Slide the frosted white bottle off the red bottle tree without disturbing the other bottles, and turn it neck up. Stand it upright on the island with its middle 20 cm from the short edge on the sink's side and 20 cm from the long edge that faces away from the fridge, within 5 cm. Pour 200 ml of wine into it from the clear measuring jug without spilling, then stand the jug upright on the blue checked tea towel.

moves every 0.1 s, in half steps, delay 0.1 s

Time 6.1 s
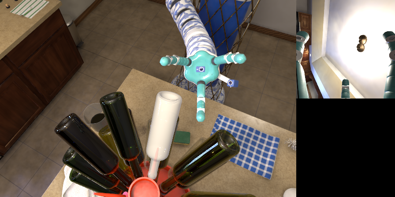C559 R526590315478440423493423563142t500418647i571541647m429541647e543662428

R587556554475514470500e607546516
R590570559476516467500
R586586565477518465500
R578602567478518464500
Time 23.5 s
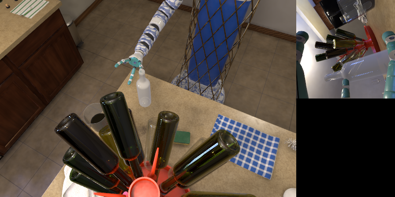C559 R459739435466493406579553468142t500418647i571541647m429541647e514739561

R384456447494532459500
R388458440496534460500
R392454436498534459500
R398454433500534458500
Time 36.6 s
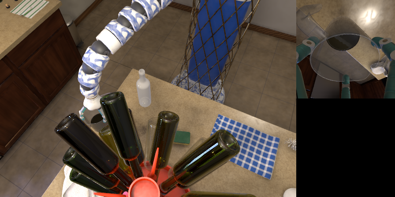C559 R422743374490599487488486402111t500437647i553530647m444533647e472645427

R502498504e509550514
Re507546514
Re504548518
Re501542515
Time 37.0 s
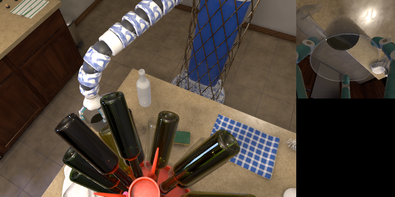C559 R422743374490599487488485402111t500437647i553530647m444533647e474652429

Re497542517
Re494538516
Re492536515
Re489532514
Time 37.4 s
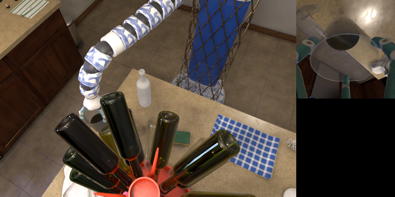C559 R422743374490599487488485402111t500437647i553531647m444533647e474659431

Re488526512
R504498500t501533497i456474490m542475493e489522510
Re490522511
hold
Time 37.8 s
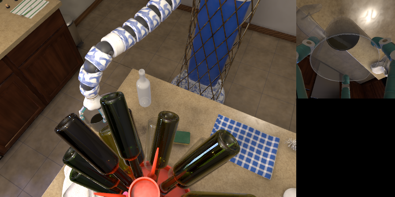C559 R422743374490599487488485402111t500436647i553530647m443532647e473664434

Re491514509
hold
R503494501e493510508
R503490501e494506505
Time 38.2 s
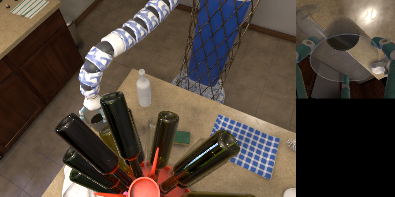C559 R422743374490599487488485402111t500437647i553531647m443532647e471667435

R503480501
R503466501
R502452504498508501500
R503442501497516499500t501533497m543477494
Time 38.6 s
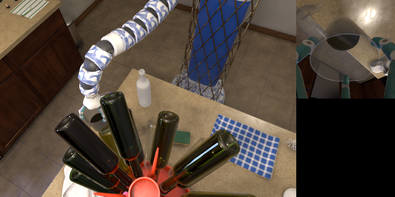C559 R422741374490599486488485402111t500436647i553531647m443532647e471668436

R501430502498528496500
R501422502499538494500
R499416503500546491500
R501416502499550489500
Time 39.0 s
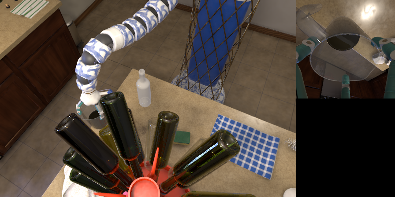C559 R422730374490599487473484405111t500437647i553530647m444533647e471664436

R505422502498550486500
R506430504497548484500
R507438506494548483500
R510442502494548483500e480456500
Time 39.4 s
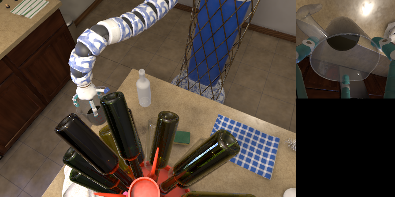C559 R422719374494599488447486417111t500437647i553531647m444533647e469654434

R515448499493548481500
R515456499493546481500
R521464497492546479500
R522470496492544477500
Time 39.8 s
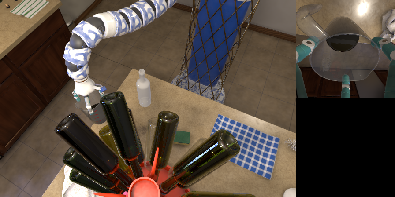C559 R424712374500599485425490434111t500437647i553531647m444533647e467649435

R526478494489544477500
R530482493489544477500
R534488493489544477500
R542490491489544477500t501533497m542476494
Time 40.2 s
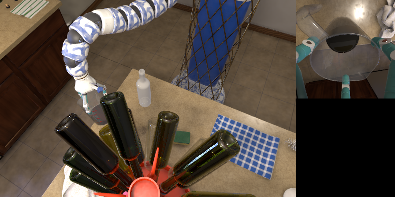C559 R428709373508597478411497455111t500437647i553531647m443533647e465648438

R549492492487544477500
R558492492487544477500
R570492498486544480500t501533497i456473489
R582490505487544482500e525550561
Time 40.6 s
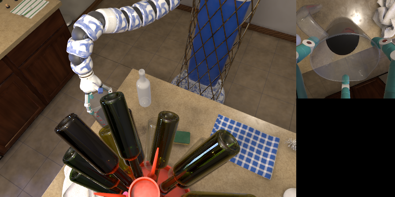C559 R435708371513594469402506479111t500437647i553531647m443532647e466652443

R596480512489542481500
R610468521491538480500
R619456527492534477500
R626446531492532475500
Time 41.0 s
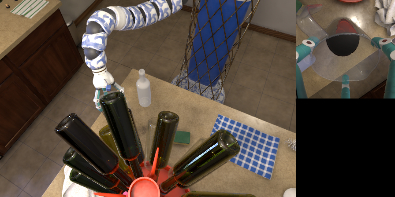C559 R450705372513591460401515502111t500437647i553531647m443533647e470660455

R629440534494528474500
R629430534495528471500t501533497i455473489m541477495
R628428532499526470500
R623424530500526467500e486486527
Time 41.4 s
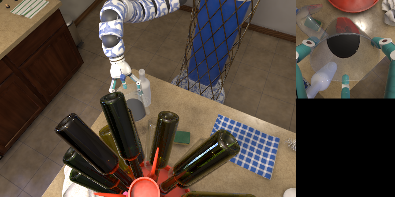C559 R471695377517587455406528518111t500437647i553531647m443533647e470661467

R614424530502526466500t501533497i456473489e484490518
R598432538503526465500
R579444545504524467500
R555466551507520472500
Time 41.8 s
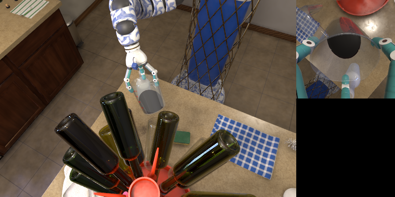C559 R489685382524585453415542532111t500437647i553531647m443532647e469658472

R536484552507514477500
R521494543506510484500
R509500533503506488500
R505500520
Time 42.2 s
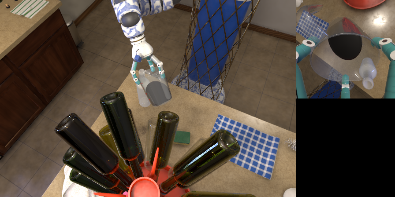C559 R495683390530583454424550541111t500437647i553531647m443533647e466658477

Rt501532497i457473490m542478495
R503496505
hold
hold
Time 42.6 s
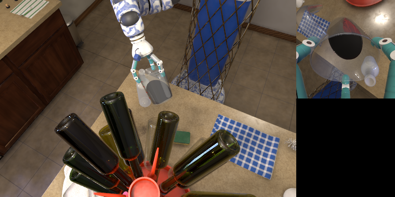C559 R495683392531583454425551542111t500437647i553531647m443533647e465659479

hold
R501496502496500497500
R498496505495500494500
R497496508492500493500
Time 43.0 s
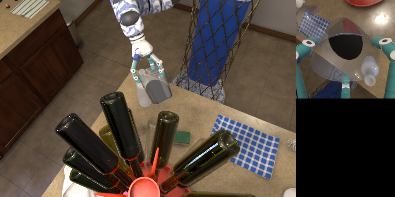C559 R495683392532583454425552542111t500437647i553531647m443533647e465659479

R494496512490500494500
R494498512489500492500
R493500514488500493500
R493502514487500491500
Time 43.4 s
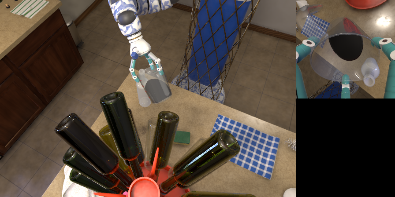C559 R494683393535579450428557539111t500437647i553531647m443533647e463661483

R492504515485500492500
R493504514485500492500
R493504514487500491500
R493506514488498493500
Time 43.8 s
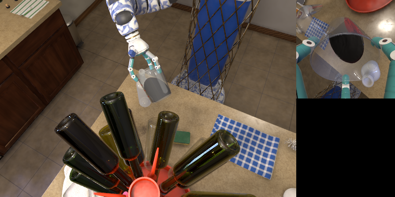C559 R492684395538574444430562535111t500437647i553531647m443533647e461665489

R494506512489500492500
R498504510
R499500507494500496500
Rt501532497i457473490m540477495
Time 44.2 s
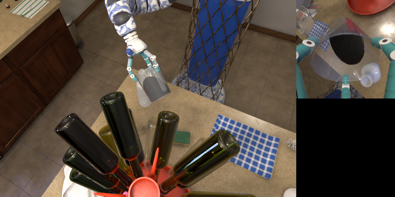C559 R491685396540570441432566532111t500437647i553531647m443533647e460670494

R502498504
hold
hold
hold
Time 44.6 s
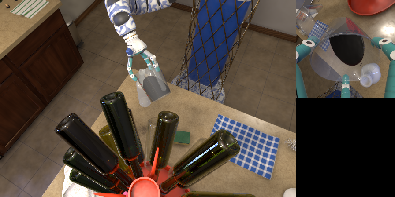C559 R491686397541569441432567531111t500437647i553531647m443533647e460670495

hold
hold
hold
hold
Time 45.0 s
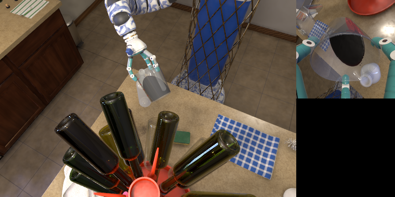C559 R491686397541569441432567531111t500437647i553531647m443533647e460670495

hold
hold
hold
hold
